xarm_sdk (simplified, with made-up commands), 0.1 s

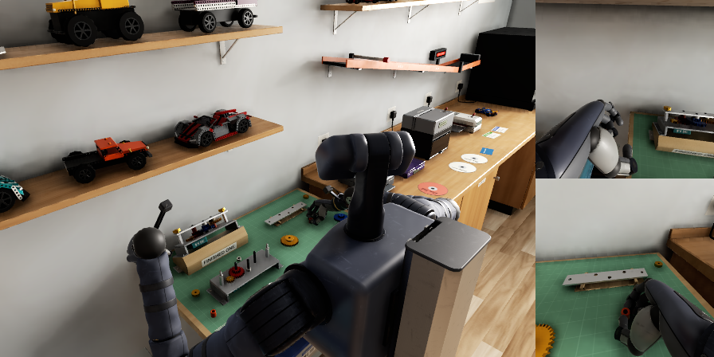R 553 -401 5, 24 53 -81, 91 -41 0, 3, tips 18 33 106, 18 59 108, 7 43 70, -10 40 63, -21 40 56. L 560 226 192, 26 -55 -79, -91 -42 0, 22, tips 16 -21 106, 17 -72 108, 6 -43 74, -10 -41 66, -21 -39 59. Base. Camera -296 554 848, 67 -59 -45, -67 -75 -3
right.set_servo_cartesian([553.0, -401.2, 4.9, 179.9, -35.9, 65.6])
right.set_gripper_position(30)
right.move_thumb(18.3, 32.8, 106.1)
right.move_index(18.3, 58.9, 107.5)
right.move_middle(6.7, 43.4, 70.3)
right.move_ring(-10.0, 39.9, 62.7)
right.move_little(-21.0, 40.2, 56.3)
left.set_servo_cartesian([560.0, 226.3, 191.9, 179.9, -37.4, -64.9])
left.set_gripper_position(194)
left.move_thumb(16.2, -20.9, 106.1)
left.move_index(16.6, -72.2, 107.8)
left.move_middle(6.4, -43.3, 73.9)
left.move_ring(-10.0, -40.5, 65.7)
left.move_little(-21.3, -39.4, 59.4)
base.move(0.0, 0.0, 0.0)

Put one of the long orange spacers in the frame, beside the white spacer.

right.set_servo_cartesian([551.0, -393.7, 19.7, 179.9, -35.9, 66.6])
right.set_gripper_position(0)
right.move_thumb(18.1, 38.4, 104.0)
right.move_index(19.3, 51.7, 105.4)
right.move_middle(6.7, 43.4, 67.3)
right.move_ring(-10.0, 39.9, 61.2)
right.move_little(-21.0, 40.2, 54.3)
left.set_servo_cartesian([560.1, 226.4, 191.9, 179.9, -37.4, -64.9])
left.set_gripper_position(195)
left.move_thumb(16.1, -20.8, 106.1)
left.move_index(16.3, -72.5, 107.5)
left.move_middle(6.4, -43.6, 73.8)
left.move_ring(-10.0, -40.7, 65.2)
left.move_little(-21.0, -39.5, 59.5)
base.move(0.1, 0.0, 0.0)
